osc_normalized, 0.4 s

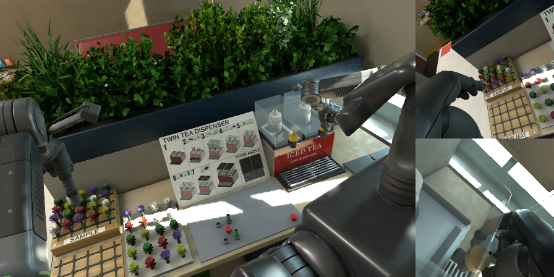R 471 -440 1014, 0 -2 -100, -11 -99 1, 5, tips -2 33 124, 32 62 125, 7 45 69, -10 41 62, -22 41 56. L 377 463 1314, 0 0 -100, -100 0 0, 96, tips 15 12 123, 21 -106 124, 4 -106 125, -13 -107 122, -28 -104 102. Base. Camera -143 393 1670, 74 -36 -56, -51 -85 -13

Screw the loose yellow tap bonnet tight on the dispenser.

[0.001, 0.000, -0.002, 0.000, 0.000, 0.000, 1.00, 0.040, -0.015, -0.005, -0.018, 0.008, -0.004, 0.000, 0.000, 0.000, 0.000, 0.000, 0.000, 0.000, 0.000, 0.000, -0.001, -0.002, 0.001, 0.000, 0.000, 0.000, -1.00, 0.000, 0.000, 0.000, 0.000, 0.000, 0.000, 0.000, 0.000, 0.000, 0.000, 0.000, 0.000, 0.000, 0.000, 0.000, 0.000, 0.000, 0.000]
